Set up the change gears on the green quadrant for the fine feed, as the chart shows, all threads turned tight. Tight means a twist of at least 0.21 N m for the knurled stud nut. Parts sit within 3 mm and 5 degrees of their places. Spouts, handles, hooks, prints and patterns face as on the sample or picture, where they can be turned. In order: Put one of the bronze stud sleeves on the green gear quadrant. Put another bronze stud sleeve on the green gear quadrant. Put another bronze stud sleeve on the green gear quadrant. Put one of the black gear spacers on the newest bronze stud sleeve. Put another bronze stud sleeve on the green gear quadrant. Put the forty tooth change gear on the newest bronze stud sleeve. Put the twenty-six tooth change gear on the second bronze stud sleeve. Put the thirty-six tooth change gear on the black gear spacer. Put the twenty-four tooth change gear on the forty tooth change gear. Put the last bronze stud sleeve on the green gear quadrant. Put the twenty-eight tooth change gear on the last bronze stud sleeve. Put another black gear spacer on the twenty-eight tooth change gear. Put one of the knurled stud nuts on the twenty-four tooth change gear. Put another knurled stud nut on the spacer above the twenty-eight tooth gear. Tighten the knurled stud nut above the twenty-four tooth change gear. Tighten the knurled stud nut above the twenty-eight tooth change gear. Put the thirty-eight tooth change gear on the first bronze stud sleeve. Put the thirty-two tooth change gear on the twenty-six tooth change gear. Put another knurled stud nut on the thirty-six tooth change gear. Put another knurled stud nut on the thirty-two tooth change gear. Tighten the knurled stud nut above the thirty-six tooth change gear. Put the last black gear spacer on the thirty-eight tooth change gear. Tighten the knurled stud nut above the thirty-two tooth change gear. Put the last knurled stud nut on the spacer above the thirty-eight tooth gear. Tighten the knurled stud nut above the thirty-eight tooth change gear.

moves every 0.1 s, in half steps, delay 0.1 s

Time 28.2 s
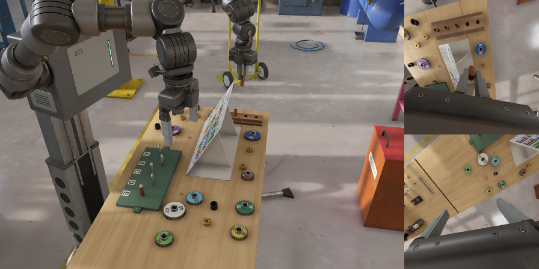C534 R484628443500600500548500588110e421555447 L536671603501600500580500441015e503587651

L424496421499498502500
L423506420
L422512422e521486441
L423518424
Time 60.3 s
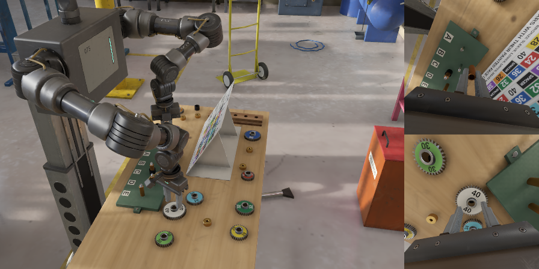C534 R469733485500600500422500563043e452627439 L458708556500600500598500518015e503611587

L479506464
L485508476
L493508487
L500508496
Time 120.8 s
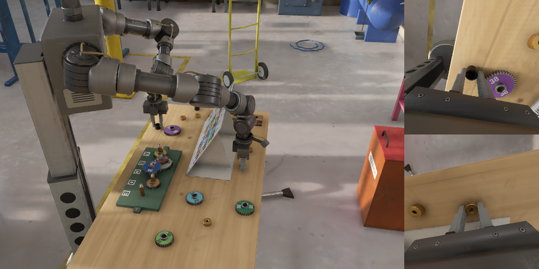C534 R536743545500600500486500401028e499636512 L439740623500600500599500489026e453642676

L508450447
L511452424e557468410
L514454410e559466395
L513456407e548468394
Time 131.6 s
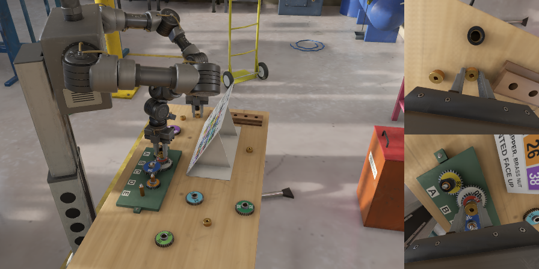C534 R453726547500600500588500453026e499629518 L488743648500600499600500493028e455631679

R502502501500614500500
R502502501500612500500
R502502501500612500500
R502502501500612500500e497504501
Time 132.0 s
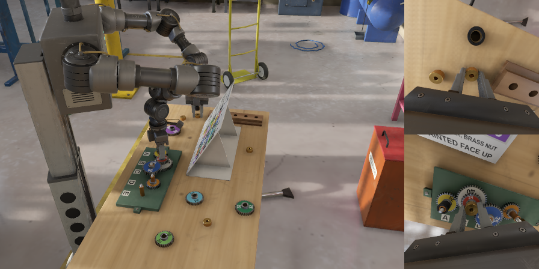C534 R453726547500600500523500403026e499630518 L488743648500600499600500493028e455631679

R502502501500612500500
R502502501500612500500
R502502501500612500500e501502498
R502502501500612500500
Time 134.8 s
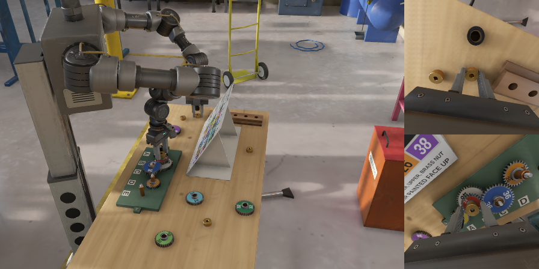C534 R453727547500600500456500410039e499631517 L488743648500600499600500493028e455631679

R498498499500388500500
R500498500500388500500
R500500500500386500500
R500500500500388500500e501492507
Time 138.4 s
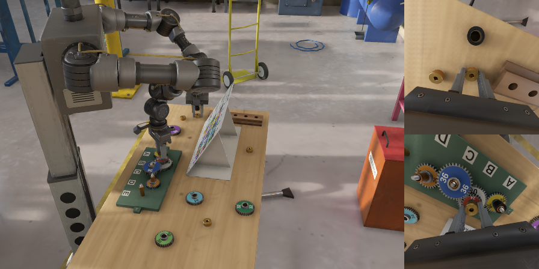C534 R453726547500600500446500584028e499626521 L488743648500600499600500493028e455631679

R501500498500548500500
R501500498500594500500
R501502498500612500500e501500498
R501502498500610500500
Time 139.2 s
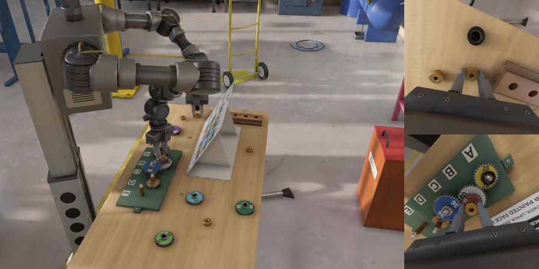C534 R453726547500600500565500576028e499627520 L488743648500600499600500493028e455631679

R500502500500612500500
R502502501500612500500
R502502501500612500500
R502502501500612500500
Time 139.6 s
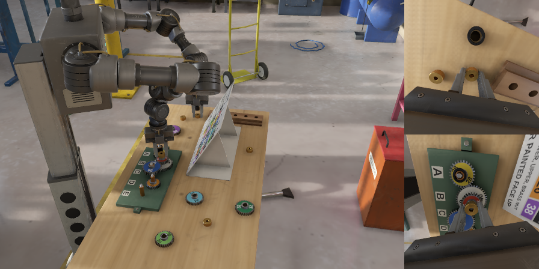C534 R453726547500600500600500502028e499628519 L488743648500600499600500493028e455631679

R502502501500610500500
R502502501500612500500e499500502
R503502499500612500500
R503502499500610500500
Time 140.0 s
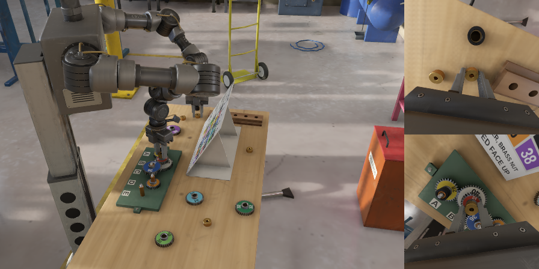C534 R453726547500600500569500427028e499629518 L488743648500600499600500493028e455631679

R503502499500614500500
R503502499500614500500
R503502499500610500500e500500500
R503502499500612500500
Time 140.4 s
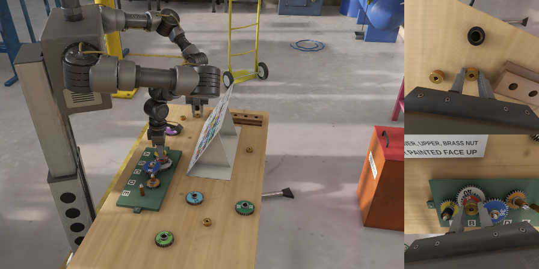C534 R453727547500600500492500400028e499630518 L488743648500600499600500493028e455631679

R503502499500614500500
R503502499500612500500
R503502499500612500500
R504502497500612500500e499502497
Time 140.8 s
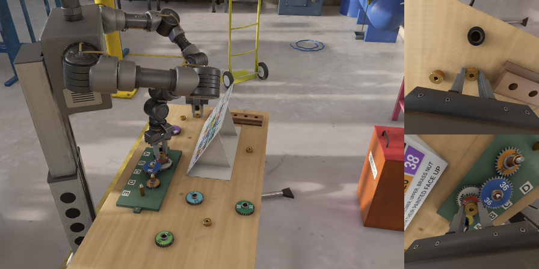C534 R453727547500600500421500439028e499631517 L488743648500600499600500493028e455631679

R504502497500614500500
R504502497500614500500
R502502496500612500500
R501502498500602500500e501502498
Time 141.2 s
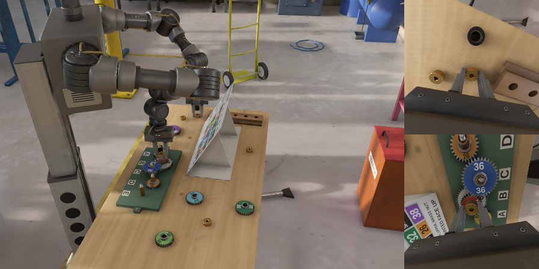C534 R453727547500600500402500518028e499632516 L488743648500600499600500493028e455631679

R501502498500566500500
hold
R501502498500504500500
hold
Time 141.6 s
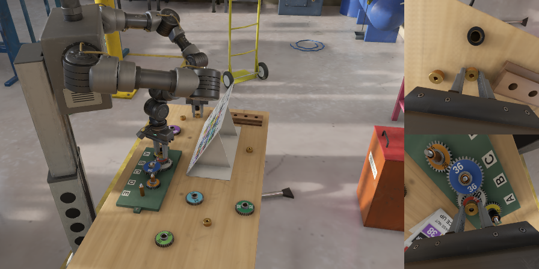C534 R453727547500600500416500555028e499632517 L488743648500600499600500493028e455631679

R501502498500500500511
hold
hold
hold
R500500500500492500500
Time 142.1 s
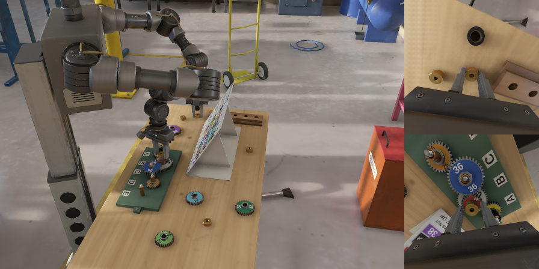C534 R453727547500600500417500555039e499632516 L488743648500600499600500493028e455631679

R500498500500452500500
R498498499500412500500
R498500499500392500500
R500500500500388500500e499494506
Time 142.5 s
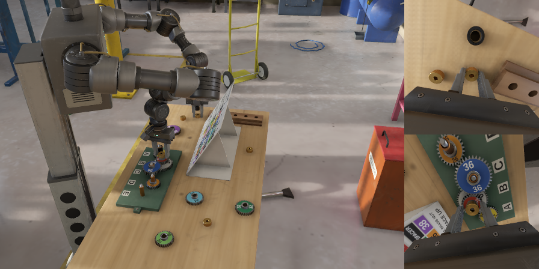C534 R453727547500600500403500524039e499632516 L488743648500600499600500493028e455631679

R500500500500390500500
R500500500500390500500
R500500500500388500500
R500500500500388500500e501490507
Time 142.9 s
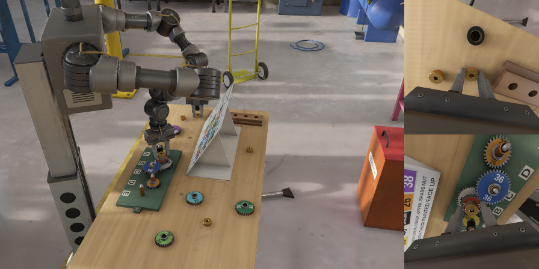C534 R453727547500600500417500444039e499632516 L488743648500600499600500493028e455631679

R500500500500388500500
R500500500500390500500
R500500500500388500500
R500500500500388500500
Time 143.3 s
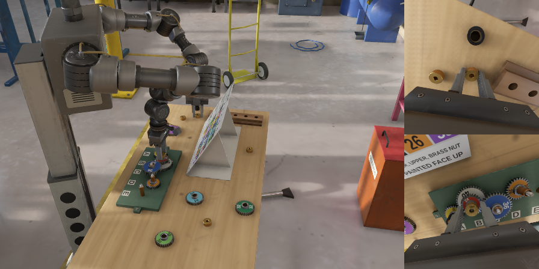C534 R453727547500600500495500400039e499630517 L488743648500600499600500493028e455631679

R500500500500386500500e498494508
R500500500500388500500
R500498500500388500500
R498500499500390500500
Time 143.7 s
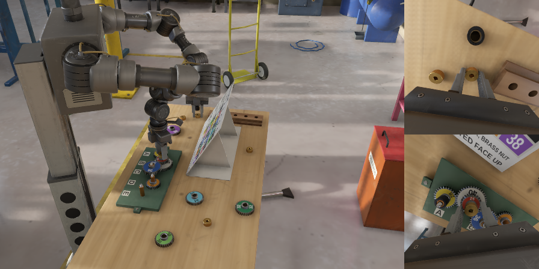C534 R453727547500600500564500423039e499629518 L488743648500600499600500493028e455631679

R498500499500388500500e502494505
R500500500500388500500
R500498500500388500500
R500500500500388500500e501496503
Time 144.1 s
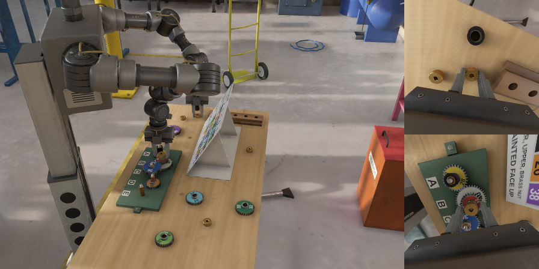C534 R453727547500600500600500496039e499629519 L488743648500600499600500493028e455631679

R500500500500390500500
R500500500500388500500
R500500500500388500500e504492502
R500500500500388500500
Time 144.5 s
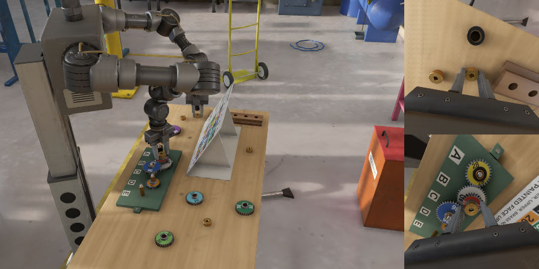C534 R453727547501600500562500578039e499628520 L488743648500600499600500493028e455631679

R500500500500388500500
R498500499499388502500
R500500500499388502500e501492503
R500500500500396500500
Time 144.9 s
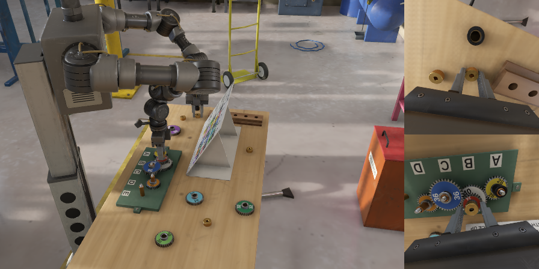C534 R453727547500600500484500599039e499627520 L488743648500600499600500493028e455631679

R500500500500434500500
hold
hold
R500498500500500500500
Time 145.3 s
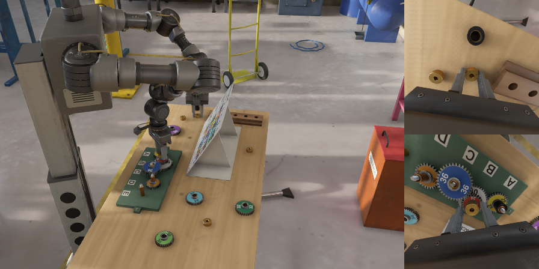C534 R453727547500600500447500585039e499626521 L488743648500600499600500493028e455631679

R500498500500500500461
hold
hold
hold
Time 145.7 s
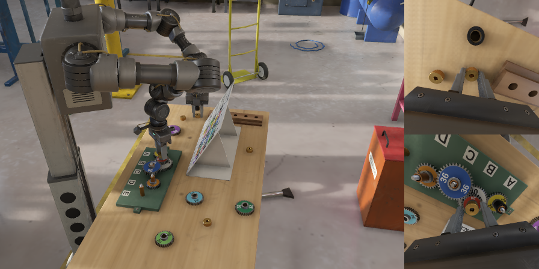C534 R453727547500600500447500585037e499626521 L488743648500600499600500493028e455631679

hold
hold
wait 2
R501500498500544500500
R501502498500588500500
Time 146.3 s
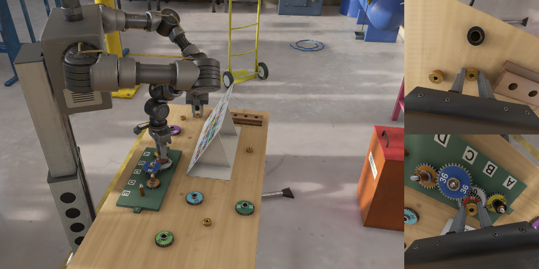C534 R453727547500600500447500585026e499626521 L488743648500600499600500493028e455631679

R501502498500606500500
R501502498500606500500e497502501
R501502498500608500500
R500502500500608500500
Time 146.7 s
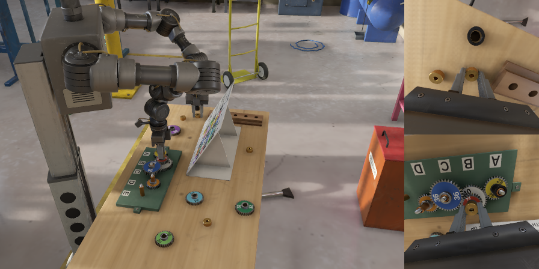C534 R453727547500600500515500599026e499627520 L488743648500600499600500493028e455631679

R500502500500606500500
R500502500500608500500e499502502
R500502500500608500500
R502502501500608500500
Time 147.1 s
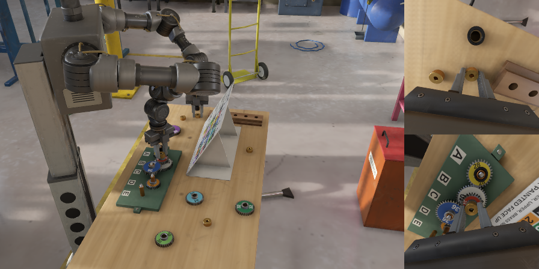C534 R453727547500600500582500558026e499628519 L488743648500600499600500493028e455631679

R502502501500608500500
R502502501500606500500
R502502501500608500500e500502500
R502502501500608500500
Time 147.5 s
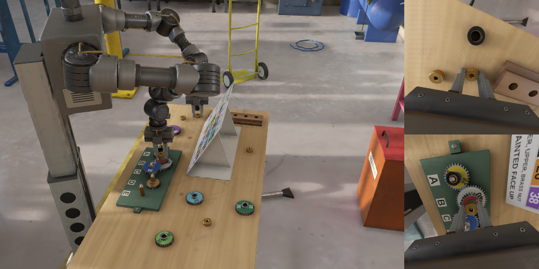C534 R453727547500600500598500482026e499629518 L488743648500600499600500493028e455631679

R502502501500608500500
R503502499500606500500
R503502499500606500500
R503502499500606500500e501500498
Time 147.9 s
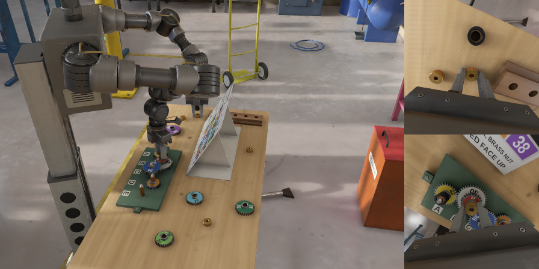C534 R453727547500600500555500417026e499630518 L488743648500600499600500493028e455631679

R503502499500606500500
R503502499500600500500
R503502499500564500500
R503502499500524500500
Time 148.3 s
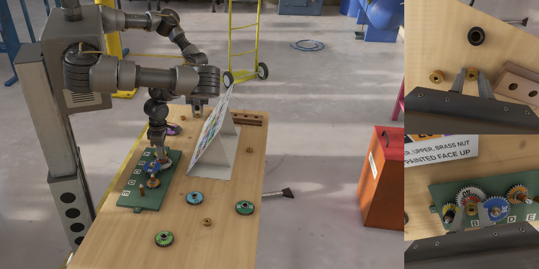C534 R453727547500600500481500402026e499631518 L488743648500600499600500493028e455631679

hold
hold
R503502499500542500500
R503502499500584500500
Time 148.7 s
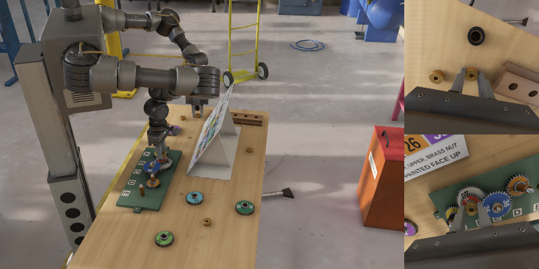C534 R453727547500600500471500404026e499631518 L488743648500600499600500493028e455631679

R504502497500600500500e500502496
R504502497500602500500
R504502497500602500500
R504502497500604500500
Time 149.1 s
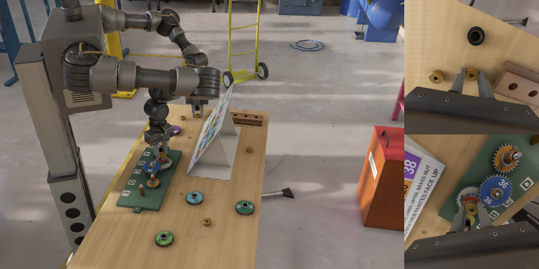C534 R453727547500600500417500444026e499632517 L488743648500600499600500493028e455631679

R504502497500608500500e499502497
R502502501500608500500
R501502503500606500500
R502500501500598500500
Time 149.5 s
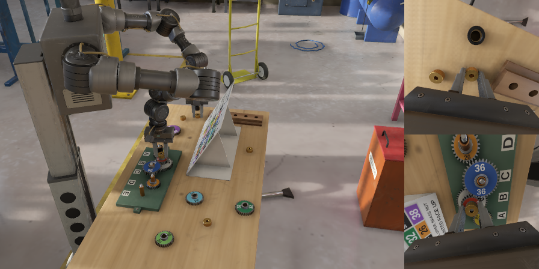C534 R453727546500600500401500517029e499632516 L488743648500600499600500493028e455631679

R503500499500560500500
R503500499500524500500
hold
hold
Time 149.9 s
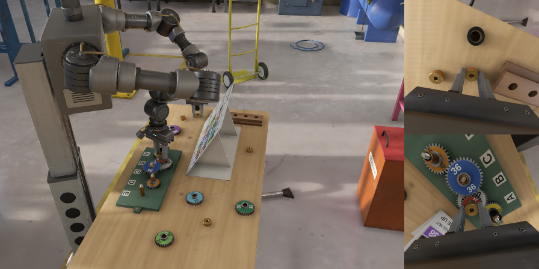C534 R453727547500600500419500559028e499633515 L488743648500600499600500493028e455631679

R503500499500502500513
hold
hold
hold
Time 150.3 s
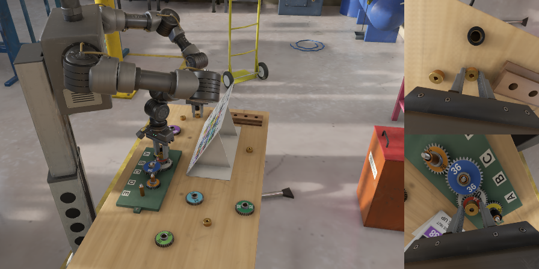C534 R453727547500600500420500559041e499633515 L488743648500600499600500493028e455631679

hold
hold
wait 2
R501478498500484500503 L493480487502496501500
R506458494500470500500 L485462469502492501500
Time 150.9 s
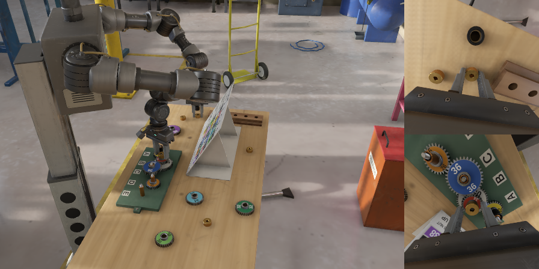C534 R453727547500600500420500560041e499633515 L488743648500600499600500493028e455631679

R524462477500470500500e513450471 L474456443500486500500
R546474457500476500500e515460426 L461460420500480500500
R567482438500486500500e512466389 L455462406500476500500
R581486430 L455464401500472500500
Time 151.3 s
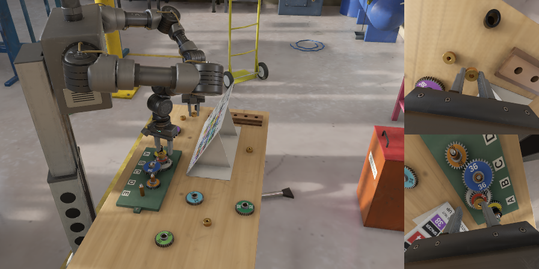C534 R458720542500600500409500542044e502624508 L482735637500600500600500503028e456628678

R585490426 L454466400500468500500e530496448
R584490427 L452468404499466502500
R584492429 L451468405499466502500
R584496432 L452470404500466500500
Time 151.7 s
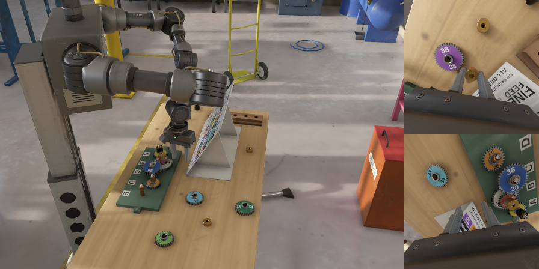C534 R476717527500600500408500540044e501618480 L473727616500600500597500525028e462627668

R588500434 L455470403502466501500e536492412
R591506436e475484437 L455468401499466502500e536472399
R590516437e480492453 L455466401499466502500e530470394
R591524440e484504466 L455466401500468500500e524468388
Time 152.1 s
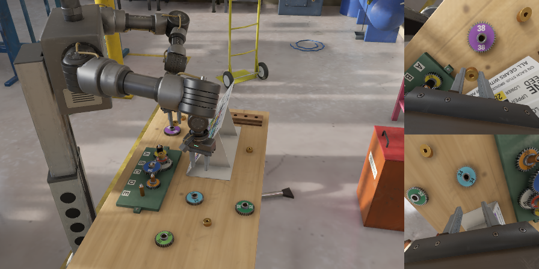C534 R495717512499600500408500540044e495614461 L463721595500600500587500549028e469625649

R588528443e489510478 L461470408500472500500e516466390
R585530443e494512490 L461474416499476502500e507474399
R582532444 L466480427499480502500
R581530446e499530502 L471484439500484500500
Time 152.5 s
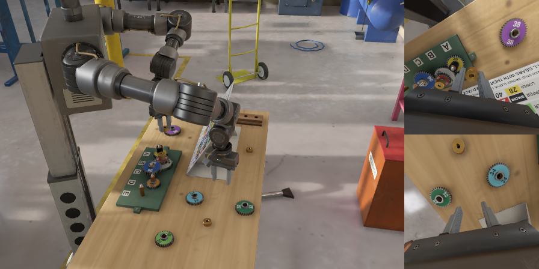C534 R514723499499600500408499540044e493616456 L454714575500600500575500566028e473619626

R570528454e498532504 L480492457500490500500
R557526462 L488498471500494500500
R540522476 L492504485
R524518485499502497500 L497506496
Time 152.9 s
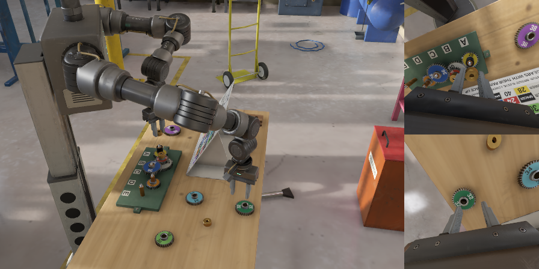C534 R531730488499600500408499540044e493623459 L449712564500600500569500572028e472619613

R513516493499516497500 L499506502
R505512498500528500500
R500506500500520500500
hold
